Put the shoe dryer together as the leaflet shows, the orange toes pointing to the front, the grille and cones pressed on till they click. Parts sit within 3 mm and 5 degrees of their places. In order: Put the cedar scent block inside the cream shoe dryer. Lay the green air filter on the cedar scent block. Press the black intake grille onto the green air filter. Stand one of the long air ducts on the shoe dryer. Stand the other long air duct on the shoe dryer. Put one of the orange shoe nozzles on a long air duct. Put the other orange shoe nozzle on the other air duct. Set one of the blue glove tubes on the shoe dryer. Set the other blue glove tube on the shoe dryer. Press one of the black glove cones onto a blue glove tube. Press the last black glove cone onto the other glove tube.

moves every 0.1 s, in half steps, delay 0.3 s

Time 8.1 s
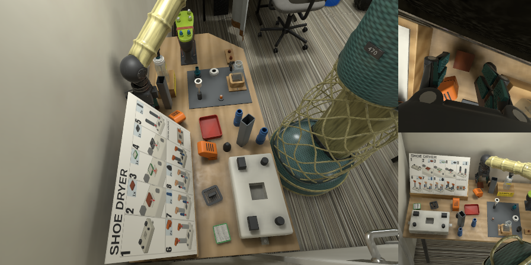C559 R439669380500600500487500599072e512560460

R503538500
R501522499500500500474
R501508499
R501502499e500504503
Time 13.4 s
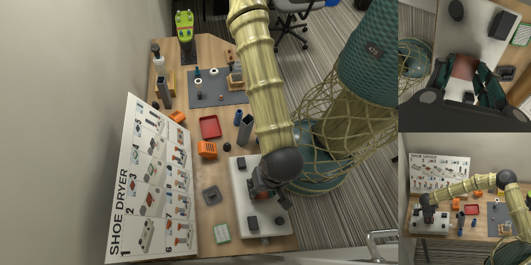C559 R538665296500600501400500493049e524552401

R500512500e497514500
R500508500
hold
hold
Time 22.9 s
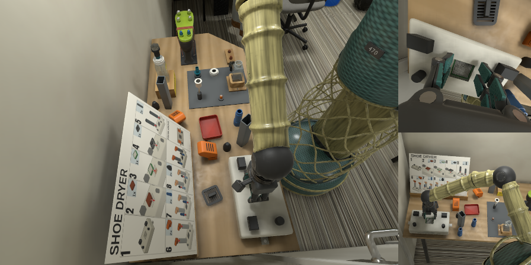C559 R528662296500600500486500599046e529540398

R417518499499478501500e484546504
R436526499499490501500e490540496
R466526497500496503500e494530494
R490522499e499514496
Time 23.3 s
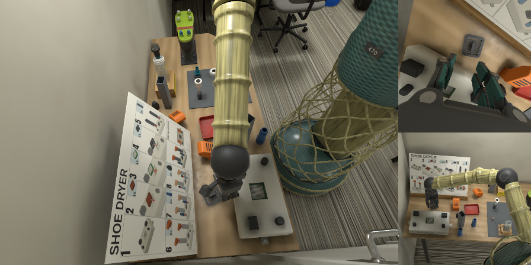C559 R505662296501600500465500594046e524551402

R500514500
hold
R501502499500500500500
hold
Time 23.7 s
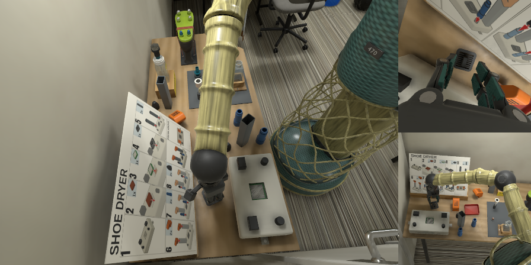C559 R498668296500600500462500592046e523556401

hold
hold
R503516503500500500480
R506534503
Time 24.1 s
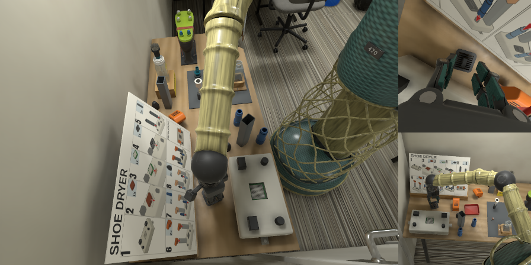C559 R498668296500600500462500592046e523556400

R504548501
R501550499e499530490
R503540500e496532493
R501526501500500500460
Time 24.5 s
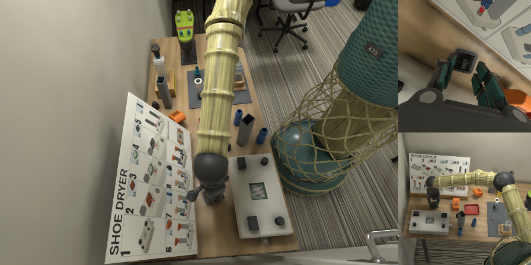C559 R499674296500600500462500592046e523559399

R499510501
hold
hold
R501486499
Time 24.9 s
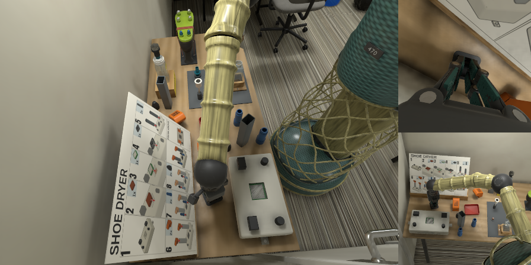C559 R499680296500600500462500592011e523564398

R503466500500496500500
R510436499500482500500
R518416498500466500500e502452521
R530420498501452501500e500460523
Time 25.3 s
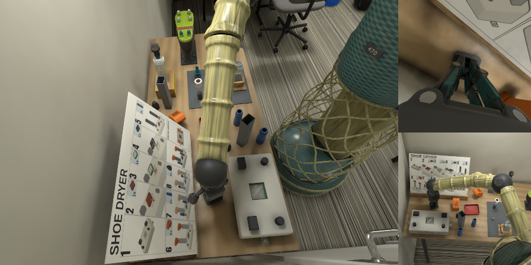C559 R499677296500600500460500592011e523561399

R541434496500440500500e500468520
R554450494500434500500e501474513
R562458494503434500500e503478508
R568472494503436500500e503486503
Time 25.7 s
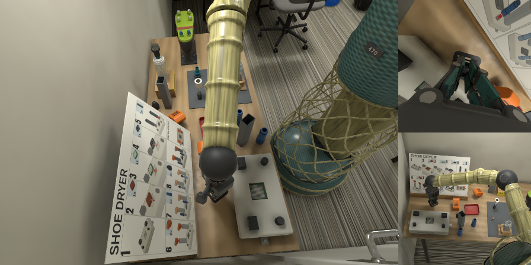C559 R506661296500600499431500573011e523552403

R572480493500434500500e501492501
R576492494500434500500e501498499
R575498493500440500500e503500492
R575512493501454499500e504504487
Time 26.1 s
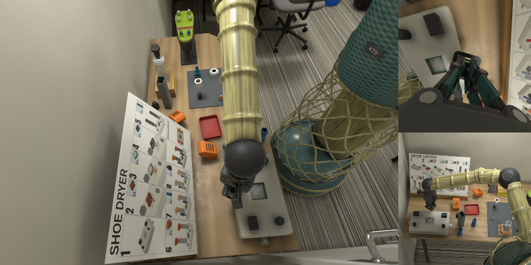C559 R520654294499600500405499530011e524548405

R566522493501470499500e504510484
R541526496500484500500
R516522499
R504514501
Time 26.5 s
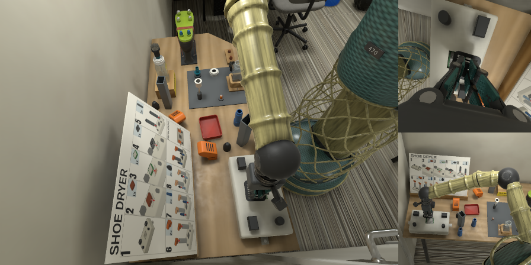C559 R536656293500600500400500494011e525549402

R500506500
hold
hold
hold
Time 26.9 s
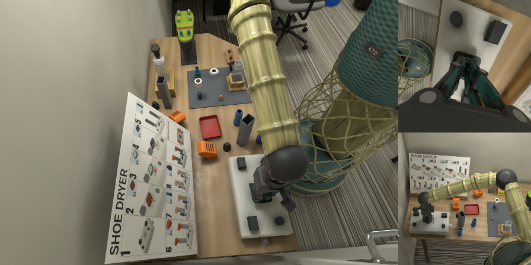C559 R538660293499600500400499492011e525550401

R500510508
R500518517501502499500
R500522517
R500522511
R500520506
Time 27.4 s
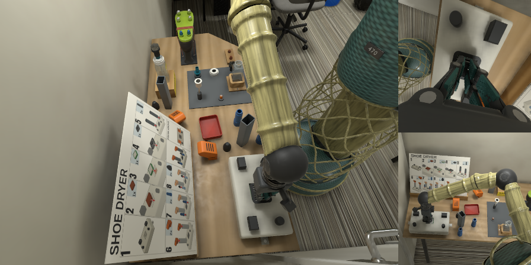C559 R538662294500600500400500493011e524551401

R501516501
R500514500e496514501
R500516500
R500516500
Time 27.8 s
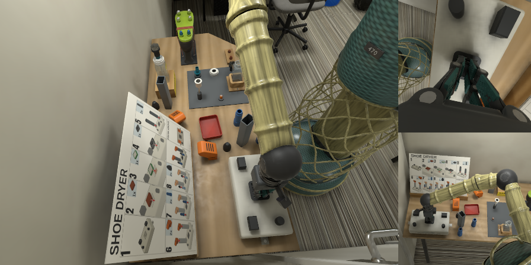C559 R538666296500600501400500493011e524552401

R501520499
R501522499500500500500
R500518500
R501504501
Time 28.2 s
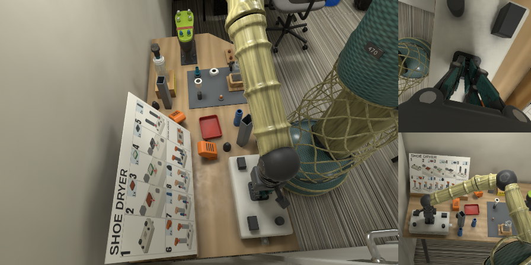C559 R538667296500600500400500493011e523554401

R501492501
R501490501
hold
hold
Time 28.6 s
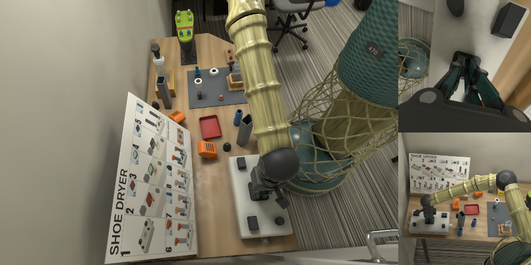C559 R538667296500600501400500493011e524553401

R501490499500500500512
hold
hold
hold
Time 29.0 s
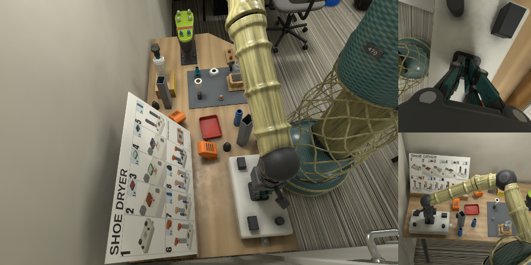C559 R538667296500600501400500493012e524553401

R499494501
R497480503e497494511
R490466516e493486527
R472460537500502500500e489476545
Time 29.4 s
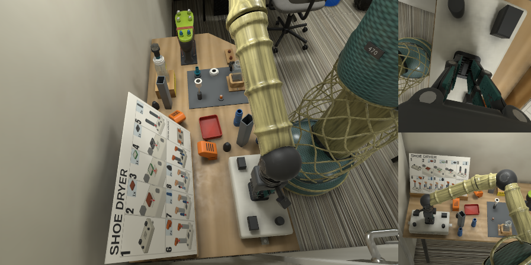C559 R538666296500600500400500493023e524552402

R454462558500508500508e485470567
R440468572499516499500e482474578
R435474580501524499516e483476582
R435478580501534499500e488478581
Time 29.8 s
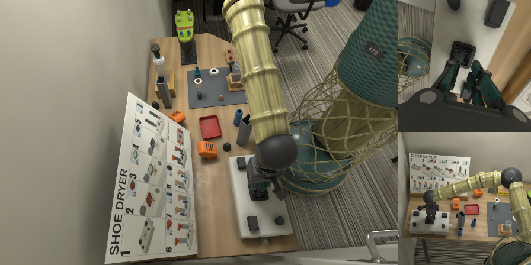C559 R532658303500600500400500496024e521547411

R437480578500540500508e490478578
R435480580500546500500e493478578
R437480578501548499508e498478571
R437480578501548499500e500480568
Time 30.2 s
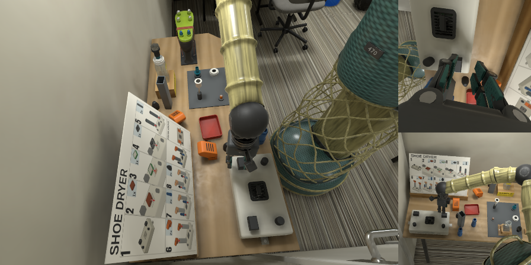C559 R518653321500600500402500520047e518542429

R438482577500546500506e502480566
R435480577501546501500e505480566
R437480578503548500500e506484562
R438480577501548499500e506488562
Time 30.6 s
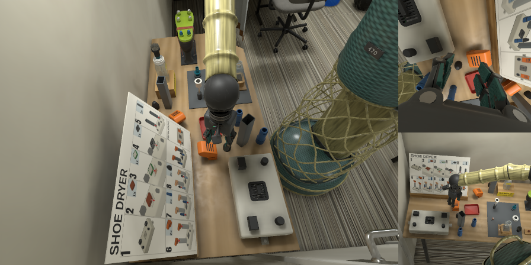C559 R504648338501600499416501554061e518537446

R438480577500546500500e507486561
R437480578500546500500e510486558
R437480578500548500500e512486554
R438480577503548500500e512490551
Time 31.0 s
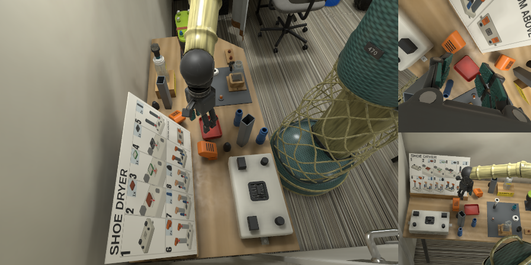C559 R490644355500600499440501580061e520534460

R435476577503546500500e512490548
R438480577500546500500e512492545
R437478578500544500500e512494545
R435478580501538501500e510498544
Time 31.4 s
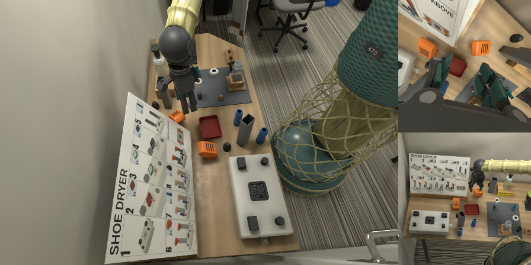C559 R476639372501600500473500596061e522532472

R435480580501530501500e509502540
R437486578500522500500e507506538
R444492568500512500500e503512531
R456502553501504501500e500512520
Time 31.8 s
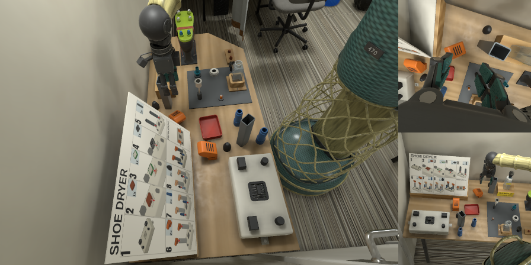C559 R462635390500600500502500600061e525532482

R473514533e499512510
R490520513e496510501
R499518501e496508499
R501508499
